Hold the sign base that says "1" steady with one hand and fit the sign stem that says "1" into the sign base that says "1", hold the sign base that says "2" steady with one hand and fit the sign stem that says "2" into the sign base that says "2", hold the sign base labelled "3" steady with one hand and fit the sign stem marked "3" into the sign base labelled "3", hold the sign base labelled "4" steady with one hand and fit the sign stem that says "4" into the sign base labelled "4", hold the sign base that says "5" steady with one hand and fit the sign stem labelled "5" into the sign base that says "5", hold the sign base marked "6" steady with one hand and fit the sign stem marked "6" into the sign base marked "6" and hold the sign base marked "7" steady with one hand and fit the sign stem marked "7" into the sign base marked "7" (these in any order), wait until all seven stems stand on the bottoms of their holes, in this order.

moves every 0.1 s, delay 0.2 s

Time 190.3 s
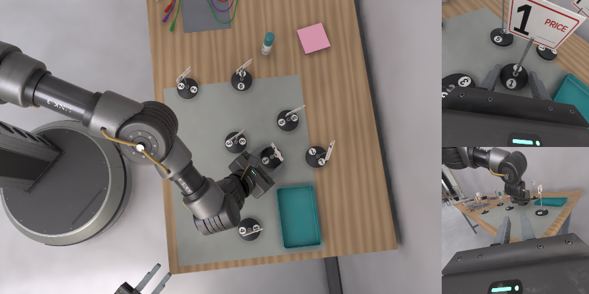C581 R466730213563500578578500437022e360703160 L536754284562557554565500424059e465677285

hold
L500500500500500500517
hold
hold
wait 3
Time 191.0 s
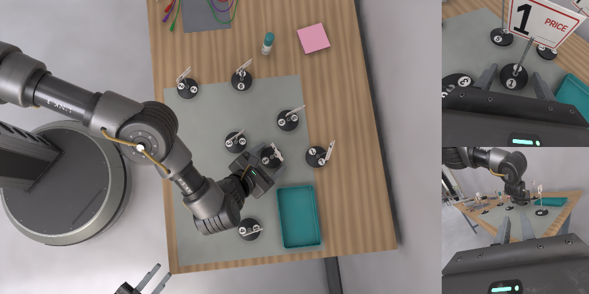C581 R466730213563500578578500437022e360703160 L536754284562557554565500424076e465677285

R500499500 L499498500
R500493500 L496491497
R500485500 L492483493
R499477500 L485475487
R499474500 L479473482e497472486
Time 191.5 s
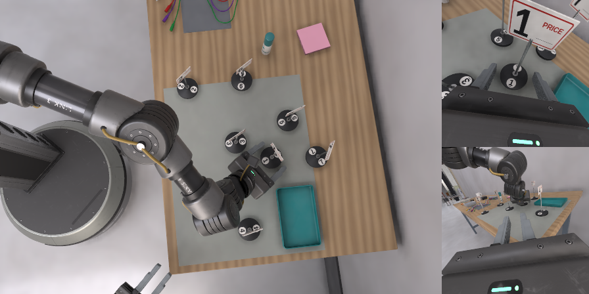C581 R467729213563500578578500437022e360703159 L535752283562557554565500424076e466676286

R499475500 L479477482e494469480
R499481499 L483484487e493475480
R500489500 L490492493e495487488
hold
